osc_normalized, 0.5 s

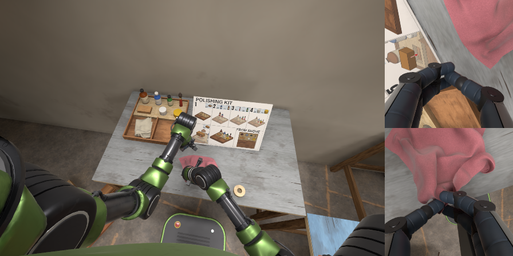R 330 44 117, 10 -3 -99, -26 -97 1, 0, tips 0 -16 143, 12 -4 143, -12 -5 144. L 516 97 116, 28 -19 -94, -78 53 -34, 0, tips 0 3 142, 12 -1 145, -12 0 145. Base. Camera 101 11 977, 52 8 -85, 16 -99 0

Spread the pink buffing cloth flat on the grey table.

[0.038, -0.151, -0.147, 0.000, 0.000, 0.000, 1.00, 0.000, 0.000, 0.000, 0.000, 0.000, 0.000, 0.000, 0.000, 0.000, -0.130, 0.029, -0.181, 0.070, 0.117, 0.181, 0.17, 0.000, 0.198, 0.026, 0.000, -0.193, 0.017, 0.000, -0.192, 0.018, 0.000, 0.000, 0.000]
